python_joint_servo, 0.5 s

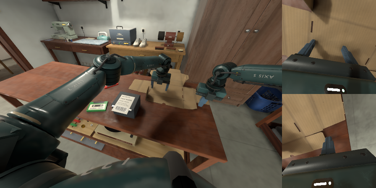R joints 109 30 -124 81 -70 66 -131, 548 -189 30, 6 3 -100, -11 -99 -3, 0. L joints 93 2 -107 42 -84 72 -141, 647 57 17, 20 1 -98, -1 -100 -2, 87. Torso joints 260. Base. Head 17 41. Camera 108 25 416, 72 22 -66, 29 -96 0
right.servo_j([1.896, 0.530, -2.161, 1.417, -1.227, 1.159, -2.282])
right.gripper.move(0.000)
left.servo_j([1.615, 0.037, -1.869, 0.727, -1.459, 1.260, -2.454])
left.gripper.move(0.087)
torso.move(0.260)
base.move(0.000, 0.000, 0.000)
head.move(0.299, 0.721)

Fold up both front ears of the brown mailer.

right.servo_j([1.855, 0.495, -2.183, 1.375, -1.207, 1.104, -2.292])
left.servo_j([1.582, 0.019, -1.877, 0.688, -1.466, 1.242, -2.462])
left.gripper.move(0.088)
torso.move(0.258)
